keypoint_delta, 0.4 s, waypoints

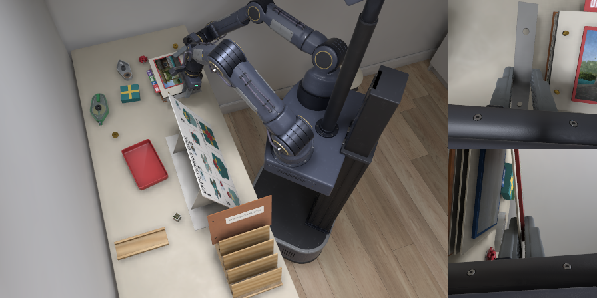R -207 1324 1299, -74 7 -66, 9 -97 -21, 5. L -151 1315 1084, -26 96 -5, -38 -5 93, 21. Base. Camera 1394, 0 85 52, 100 0 0

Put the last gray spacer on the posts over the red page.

R500503500501494498500505500 L500500500508501481492499519 B500500500
